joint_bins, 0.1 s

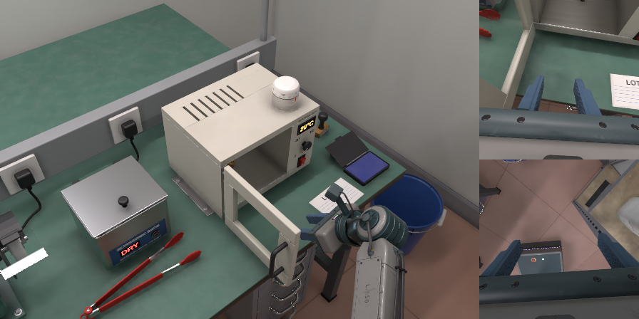R joints 48 0 67 0 -115 0, 725 -239 979, 0 0 -100, 0 -100 0, 110. L joints -8 25 109 -17 -75 61, 495 498 840, 46 59 -66, 78 -63 -2, 43. Torso joints 811. Camera -107 588 1652, 69 6 -72, 10 -100 1

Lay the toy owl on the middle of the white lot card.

128 128 128 128 128 128 255 138 128 114 125 134 129 109 128
